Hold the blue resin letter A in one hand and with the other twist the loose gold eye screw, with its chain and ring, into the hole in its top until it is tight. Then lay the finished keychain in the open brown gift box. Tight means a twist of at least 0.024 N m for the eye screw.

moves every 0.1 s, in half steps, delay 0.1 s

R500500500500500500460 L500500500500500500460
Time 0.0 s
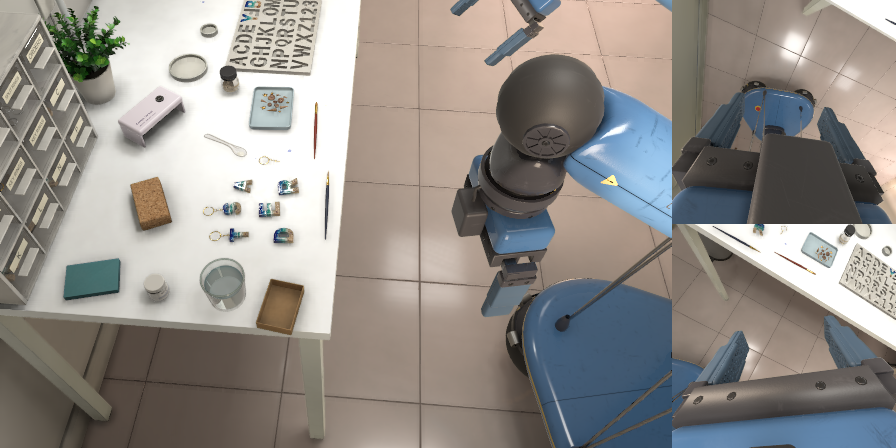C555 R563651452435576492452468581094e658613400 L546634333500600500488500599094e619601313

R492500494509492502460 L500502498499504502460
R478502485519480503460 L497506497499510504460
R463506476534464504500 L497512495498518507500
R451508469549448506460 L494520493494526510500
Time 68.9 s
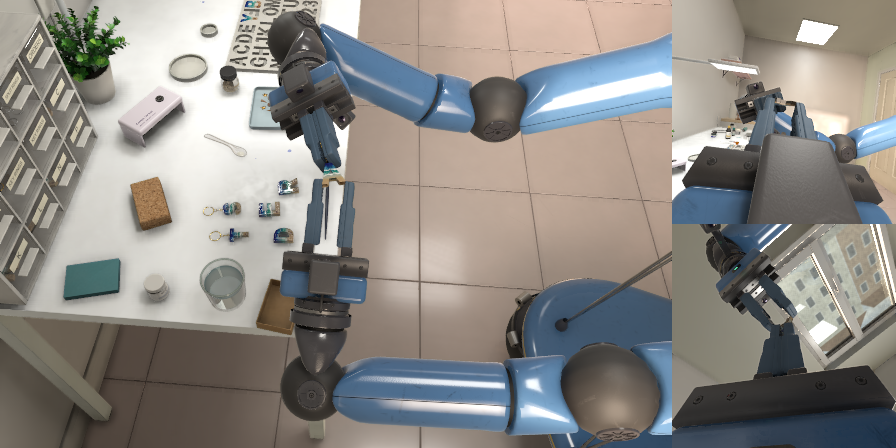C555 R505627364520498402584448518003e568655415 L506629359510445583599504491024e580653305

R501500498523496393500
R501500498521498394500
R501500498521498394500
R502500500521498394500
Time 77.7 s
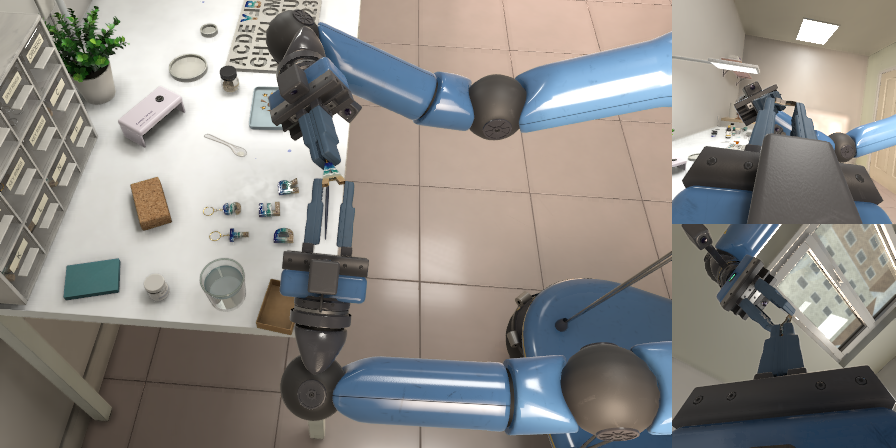C555 R504627364520498402574435517002e568654415 L506629359510445583599504491024e580653306

R502500500522498396500
R500500500522498396500
R500500500522498396500
R500500500522498396500
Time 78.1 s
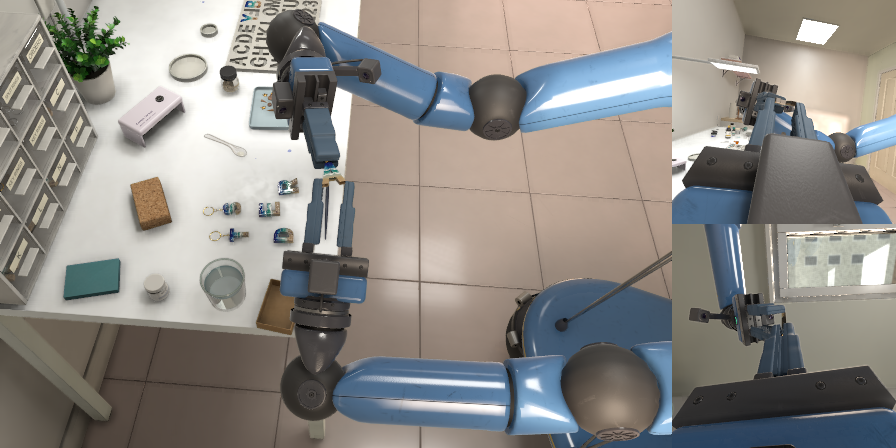C555 R504627364520498402504400503002e568654415 L506629359510445583599504491024e580652306

R502500500522498396500
R502500500522498396500
R500500500522498396500
R500500502518498415500
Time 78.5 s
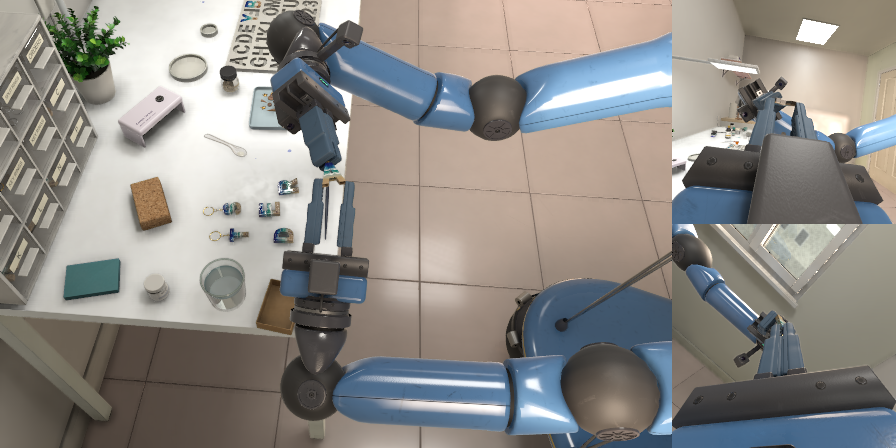C555 R504627364520498402432428488002e568655415 L506629359510445583599504491024e580653306

R500500502510500456500
hold
hold
R502498500503500489509
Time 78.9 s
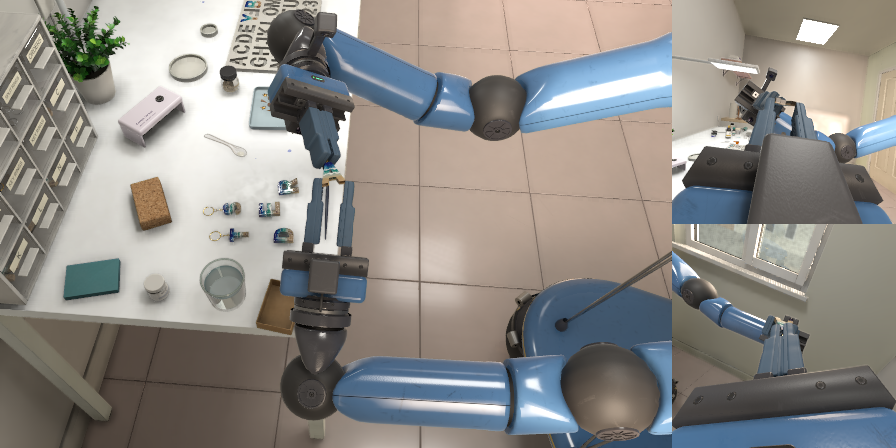C555 R504627364520498402414451484002e568655415 L506629359510445583599504491024e580653306

R502500500504498476500
R500500500506498474500
R500500500506500474500
R500498500506500474500
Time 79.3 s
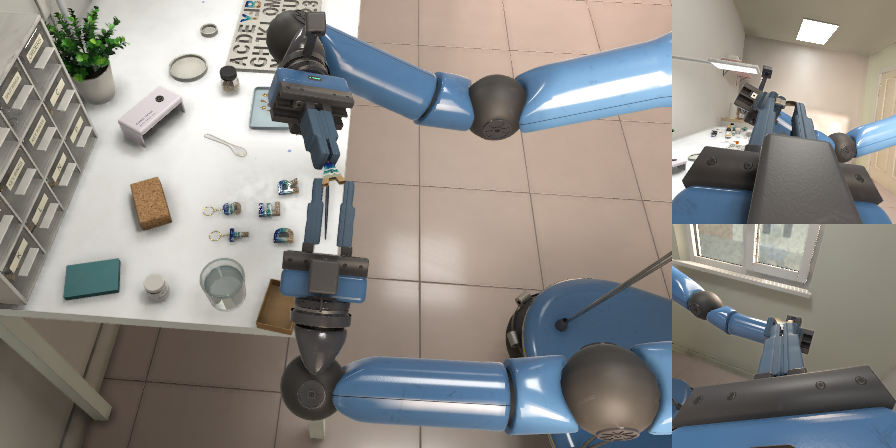C555 R504627364520498402408466481003e568654415 L506629359510445583599504491024e580653306

R500500500506500474500
R502500500506500474509
R502500501504500476500
R500500502502500485500
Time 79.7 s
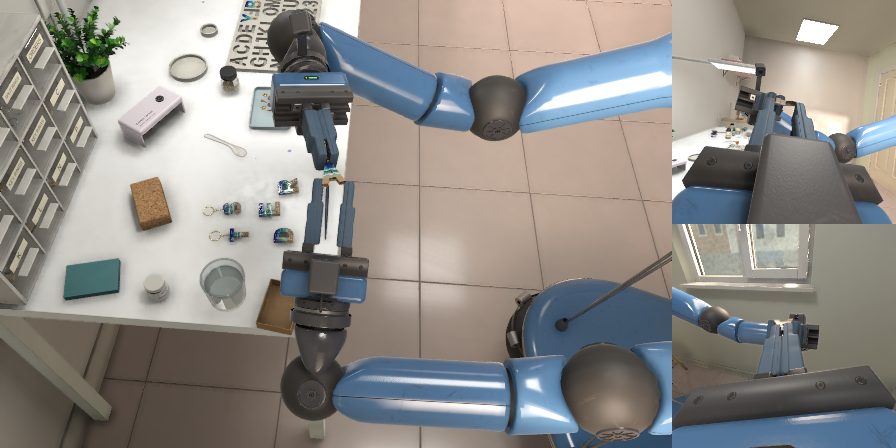C555 R504627364520498402403488480003e568655415 L506629359510445583599504491024e580653306

hold
hold
R500498500503498489500
R500498500505498478500
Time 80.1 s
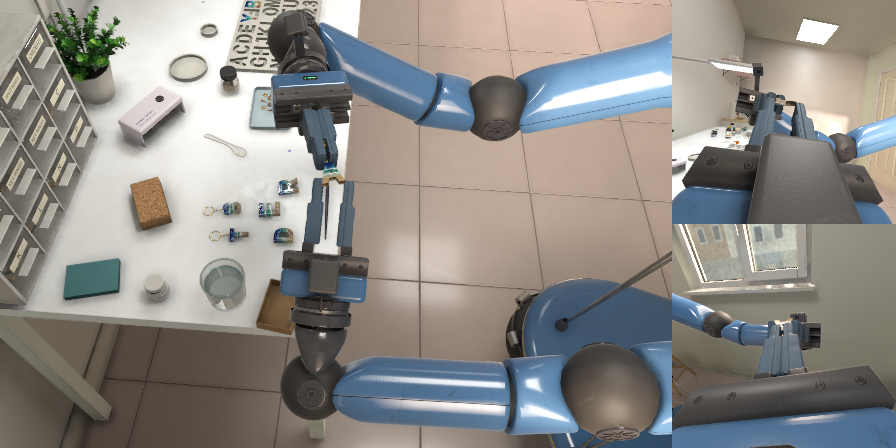C555 R504627364520498402402492480003e568655415 L506629359510445583599504491024e580653306

R502500500506500474500
R502500500505500472500
R500500500506500474500
R500500500506500474500
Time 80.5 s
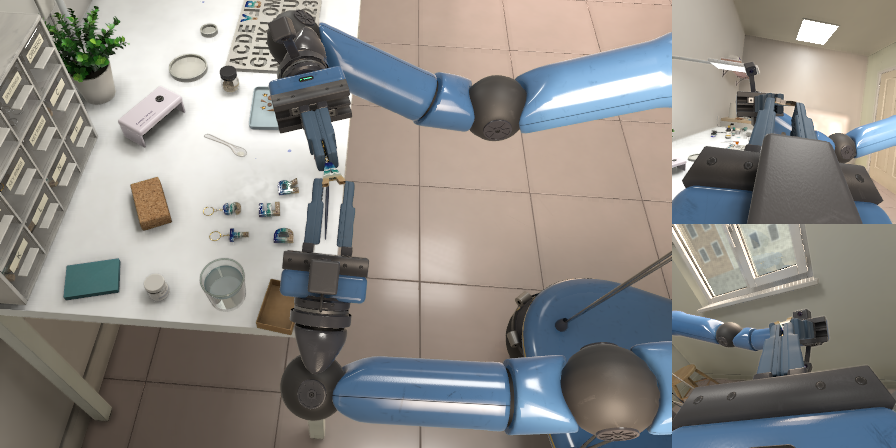C555 R504627364520498402403515480003e568655415 L506629359510445583599504491024e580653306

R500500500506500474500
R500500502504500476500
R500498502504500484500
hold
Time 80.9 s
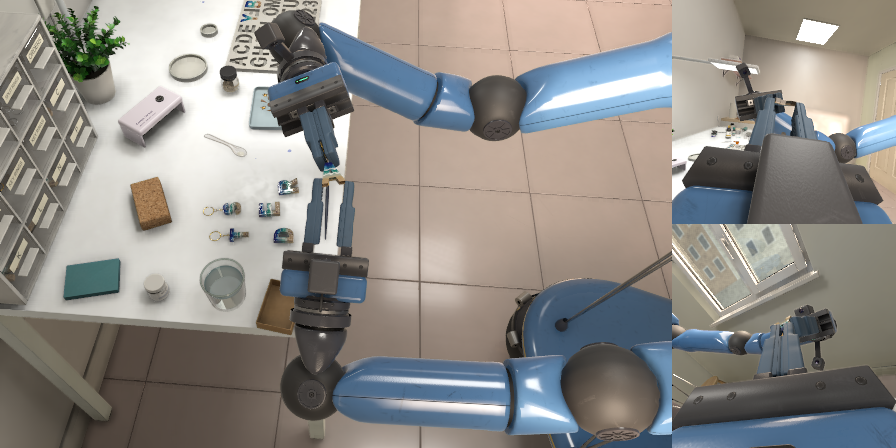C555 R504627364520498402407532481003e568655415 L506629359510445583599504491024e580653306

hold
R502500500
hold
R500500500
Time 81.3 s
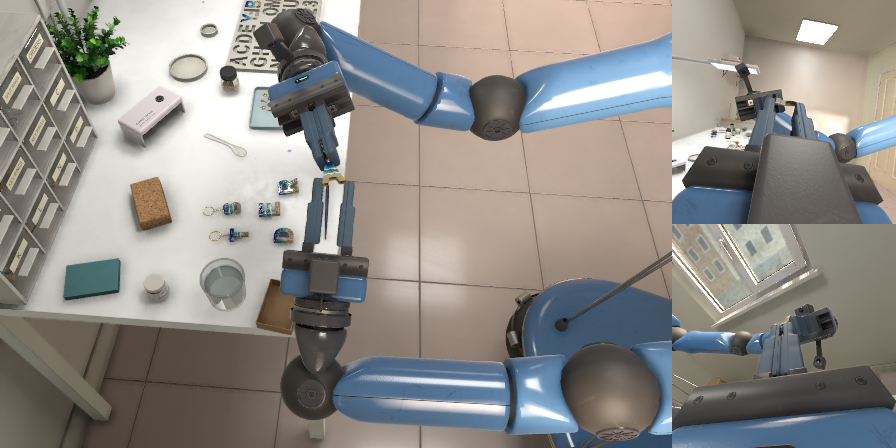C555 R504627364520498402407532481003e568655415 L506629359510445583599504491024e580653306

hold
hold
R500500500501500494500
R500500500504500483500
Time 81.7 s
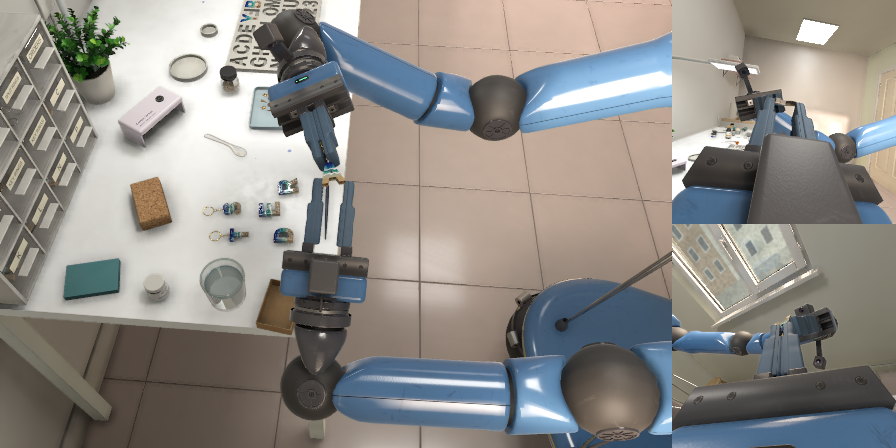C555 R504627364520498402408533481003e568655415 L506629359510445583599504491024e580653306

R502500500506498474500
R502498501505498472500
R500498502506500474500
R500500500506500474500
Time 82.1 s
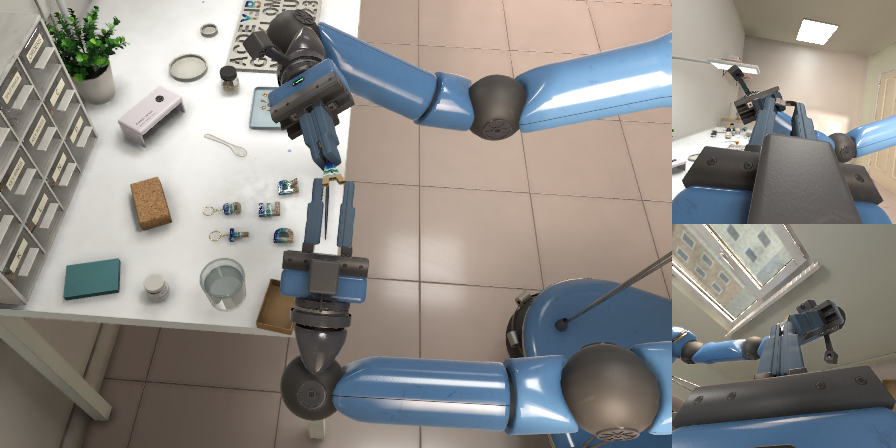C555 R504627364521498402416550481003e568654415 L506629359510445583599504491024e580653306

R500500500504500474500
R500500500506500474500
R500500500505500480500
hold
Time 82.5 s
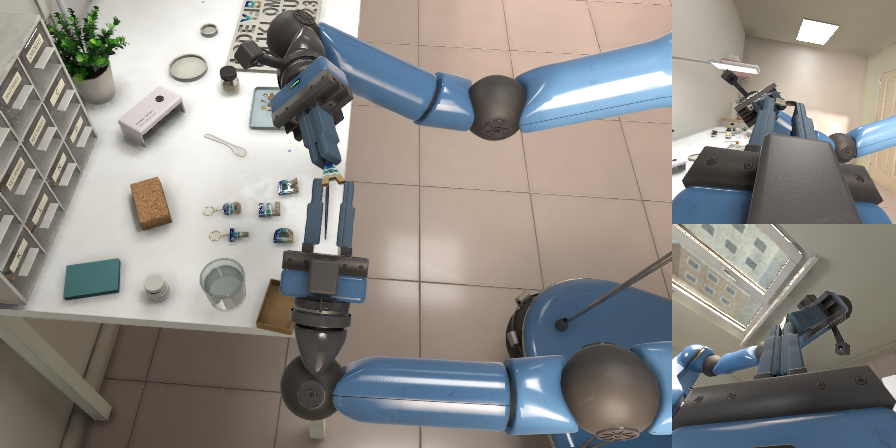C555 R504627364520498402427567484003e568654415 L506629359510445583599504491024e580653306

hold
R500498502502500491500
R500498502504500483500
R500500500503500481500
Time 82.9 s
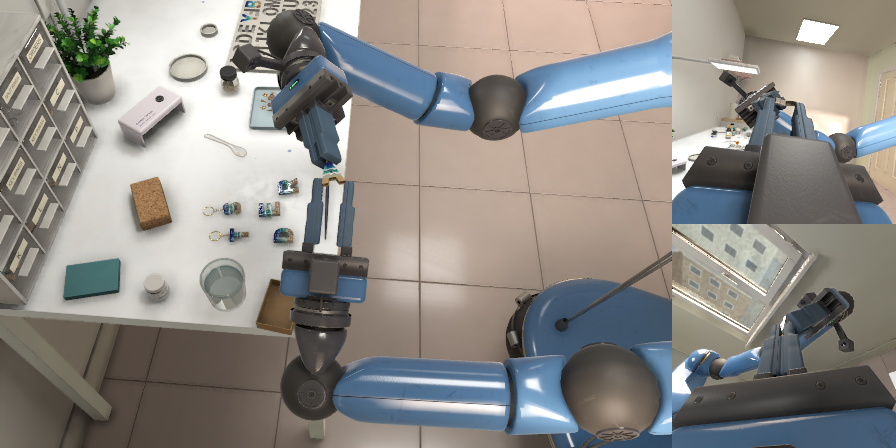C555 R504627364520498402432572485003e568654415 L506629359510445583599504491024e580653306

R500500500503500481500
hold
hold
hold
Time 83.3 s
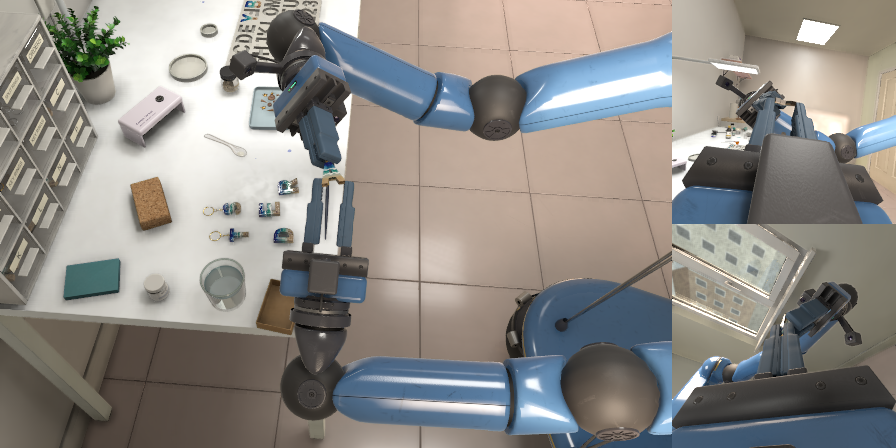C555 R504627364520498402440579486003e568654415 L506629359510445583599504491024e580653306

R502500501500500500526
hold
hold
R500498500
hold
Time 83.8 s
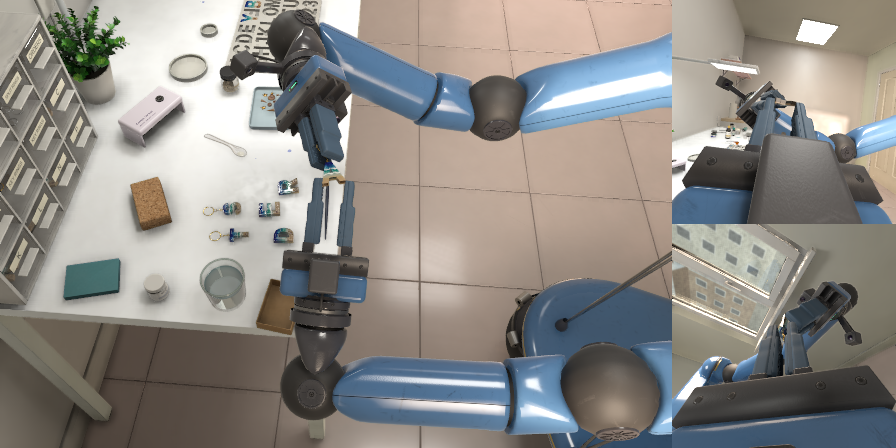C555 R504627364520498402440579486017e568655415 L506629359510445583599504491024e580652306

hold
R500500500495500522500
R500500500487502563500
R502498500481502591500
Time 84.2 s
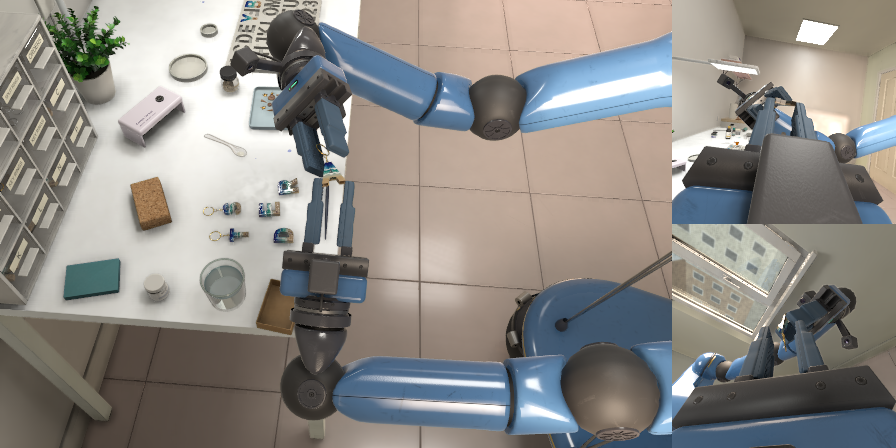C555 R504627364520498402430569484029e568654415 L506629359510445583599504491024e580652306

R502498500479502600500
R500498500480502602500
R500500500480502602500
R500500500480502602500
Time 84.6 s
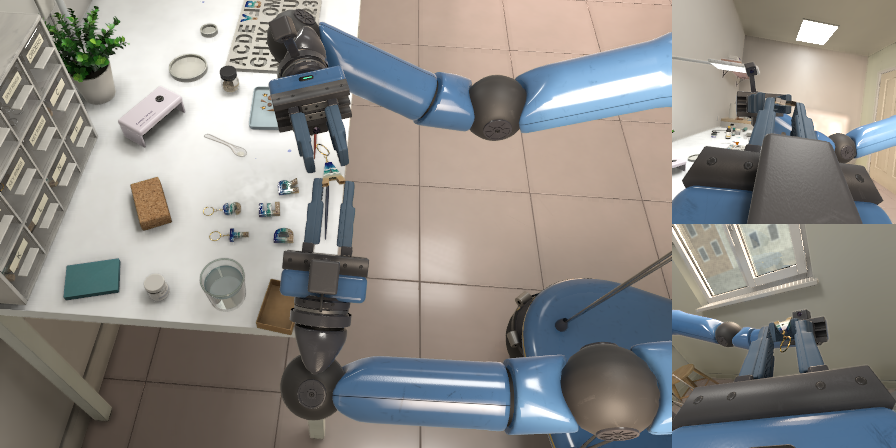C555 R504627364520498402403490480029e568655415 L506629359510445583599504491024e580653306

R502500500480502602500
R502498500480502602500
R500500500479502600500
R500500500478500602500
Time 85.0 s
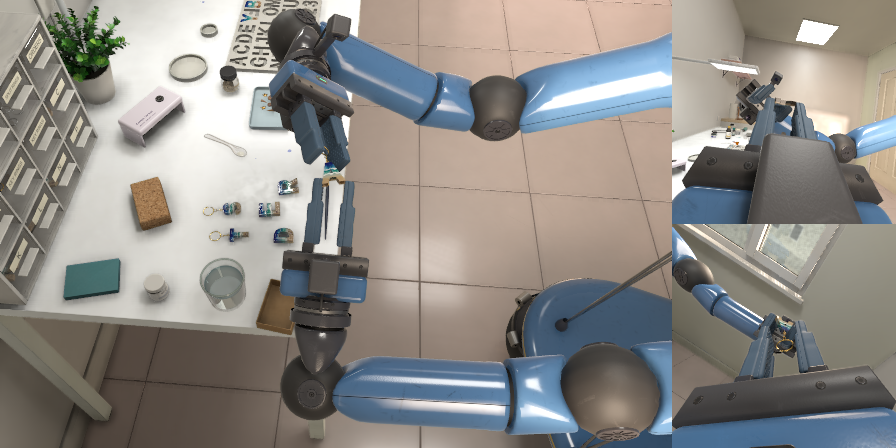C555 R504627364520498402438422489029e568655415 L506629359510445583599504491024e580653306

R500500500478500602500
R500498500480502602500
R502498500479502600500
R502498500479502600500
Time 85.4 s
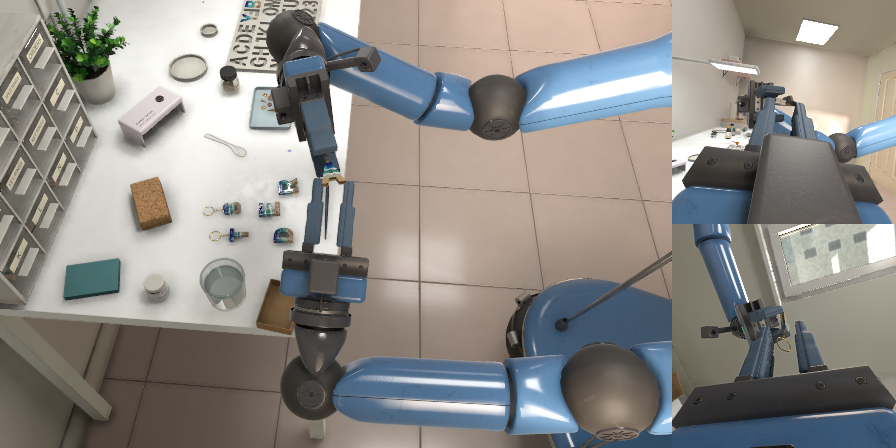C555 R504627364520498402510401504029e568654415 L506629359510445583599504491024e580653306

R500500500480502602500
R500500500485502580500
R500498502491502537500
R500498502498500509500
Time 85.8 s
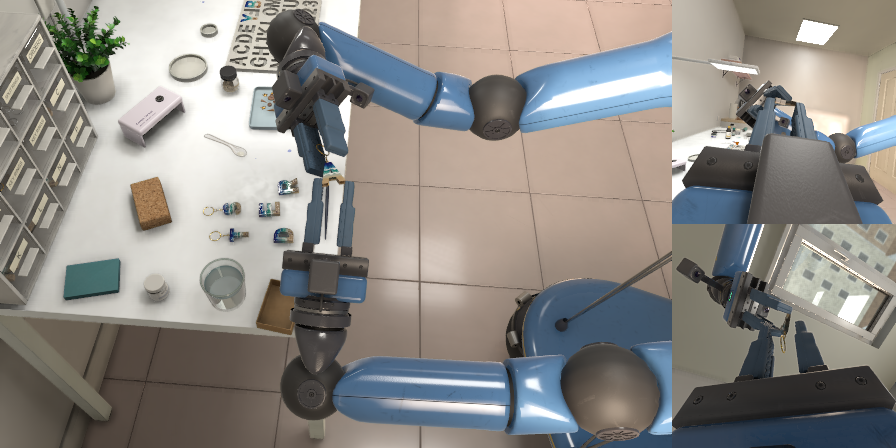C555 R504627364520498402560421514029e568654415 L506629359510445583599504491024e580653306

hold
hold
R501500498500500500478
hold
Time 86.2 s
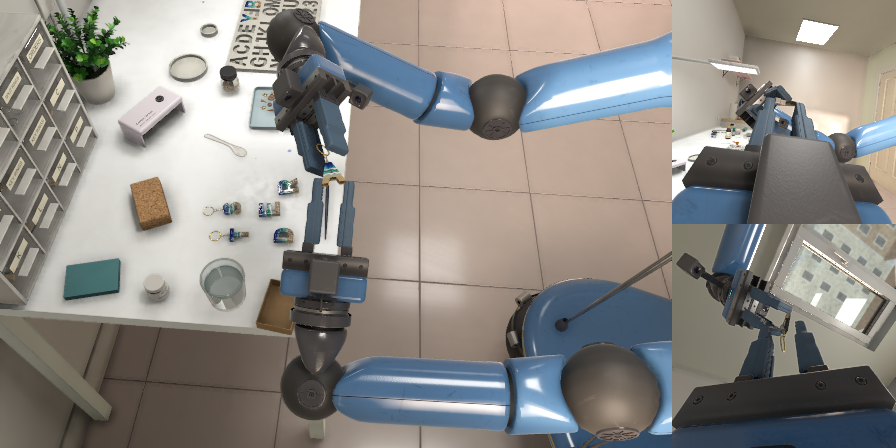C555 R504627364520498402561422514029e568654415 L506629359510445583599504491024e580653306

hold
hold
hold
hold
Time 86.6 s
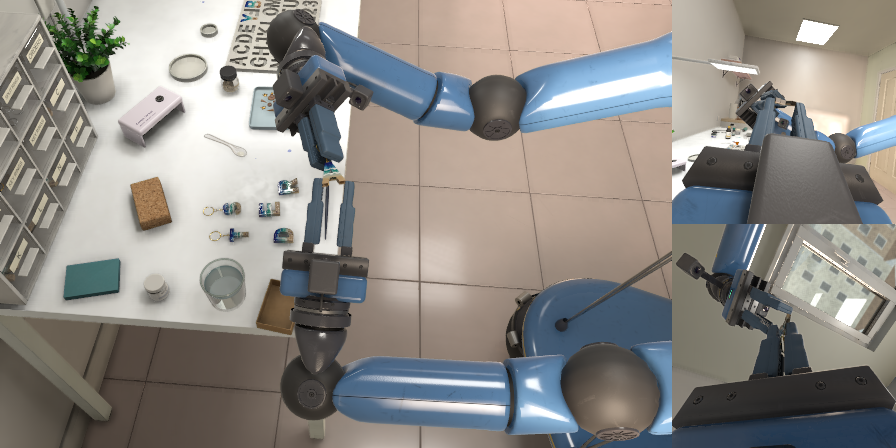C555 R504627364520498402561422514004e568654415 L506629359510445583599504491024e580653306

R500498500500500500497
hold
R500500500500500500504
hold
hold
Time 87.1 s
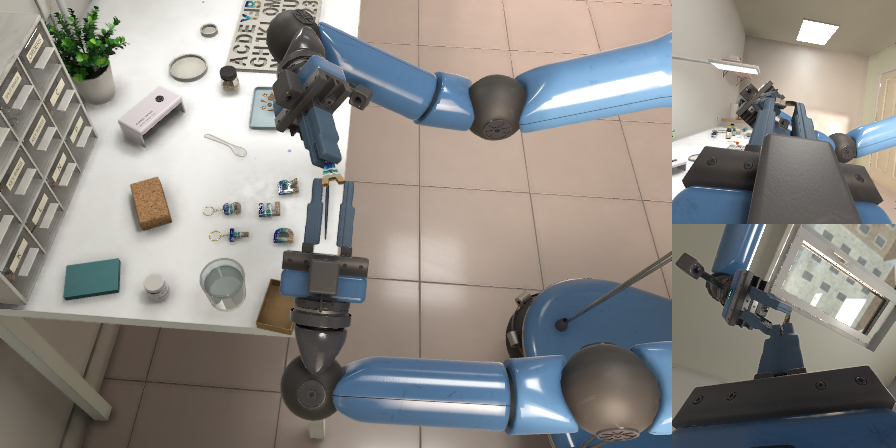C555 R504627364520498402561422514002e568654415 L506629359510445583600504491024e580653306

hold
hold
hold
hold
R500498502501500489500
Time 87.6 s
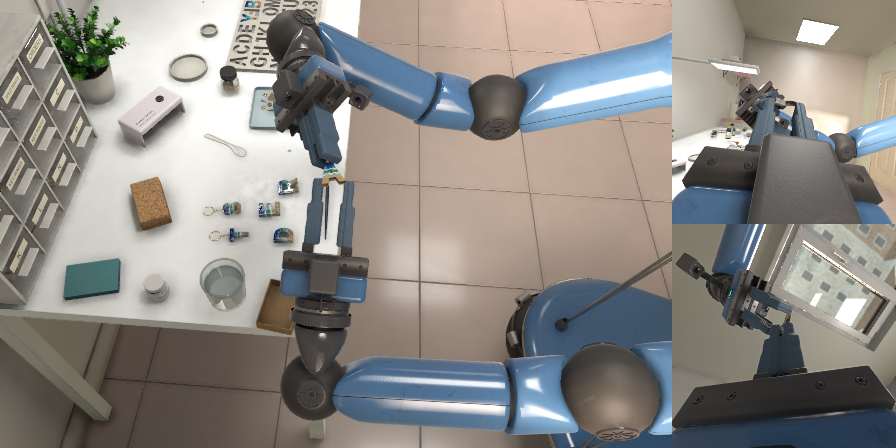C555 R504627364520498402561422514003e568654415 L506629359510445583599504491024e580653306

R500498502504500476500
R500500500505500472500
R502500500506500474500
R502500500506500474500
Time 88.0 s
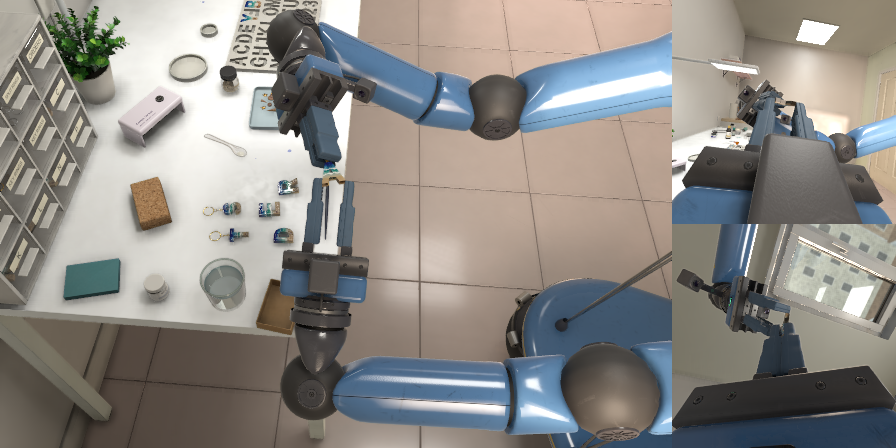C555 R504627364520498402547412512004e568654415 L506629359510445583599504491024e580653306

R500500500506500474500
R500500500506500474500
R500498500504498474500
R502498500502500485500
